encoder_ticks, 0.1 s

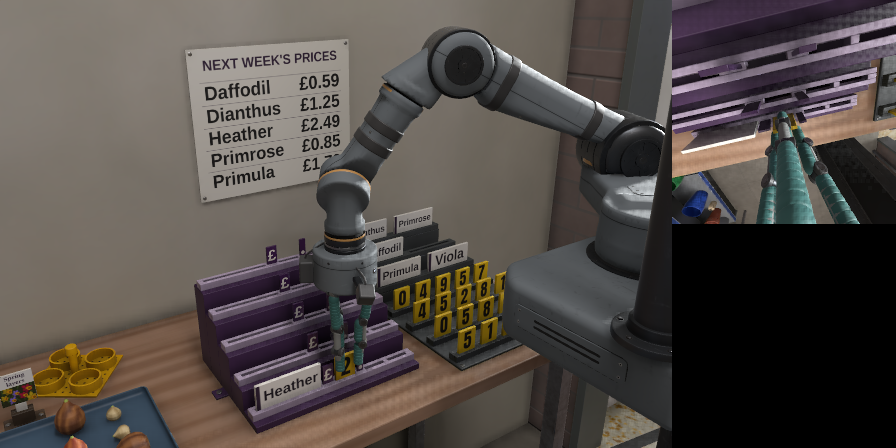R joints 38 -100 55 91 -10 39 21, 382 271 59, 0 1 -100, 51 -86 0, 25. Torso joints 822. Base. Camera -351 717 623, 80 -48 -36, -52 -86 -2
2480,914,2677,3083,1934,2488,2291,25,822,0,0,2048

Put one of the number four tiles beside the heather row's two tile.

2476,919,2629,3099,1923,2525,2280,30,822,0,0,2048
